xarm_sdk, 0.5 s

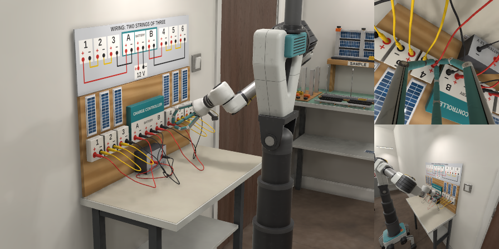R 618 -353 970, 81 -4 -59, 5 100 0, 12, tips 0 -12 199, 10 7 200, -11 6 199. Base. Camera -625 1631 1631, 49 -83 -27, -86 -51 0
arm.set_servo_cartesian([617.5, -353.2, 969.9, 179.9, 53.8, 177.2])
arm.set_gripper_position(59)
arm.move_thumb(0.0, -12.3, 199.1)
arm.move_index(10.5, 6.8, 199.5)
arm.move_middle(-10.9, 6.5, 199.4)
base.move(0.0, 0.0, 0.0)

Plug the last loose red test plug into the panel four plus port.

arm.set_servo_cartesian([614.1, -353.7, 964.4, 183.2, 86.1, 183.3])
arm.set_gripper_position(57)
arm.move_index(10.1, 5.8, 199.7)
arm.move_middle(-11.4, 5.9, 199.8)
base.move(-0.3, 0.1, 0.0)
